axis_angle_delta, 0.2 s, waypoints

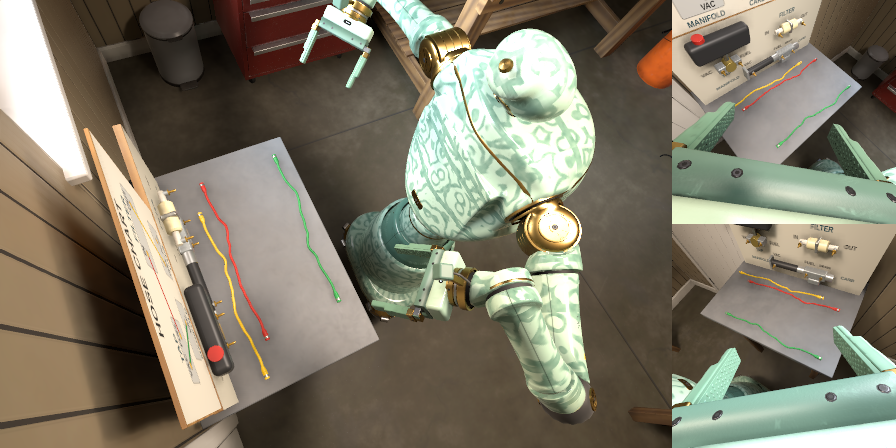R 348 -281 395, 59 47 -66, 66 -75 5, 110. L 415 216 422, 56 -51 -65, -72 -69 -7, 110. Base. Camera 663 311 1134, -24 -29 -93, -92 36 13

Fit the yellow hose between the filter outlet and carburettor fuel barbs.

right position: 0.0 0.1 0.0
left position: 0.0 0.1 0.0
base: -0.9 -3.3 2.2
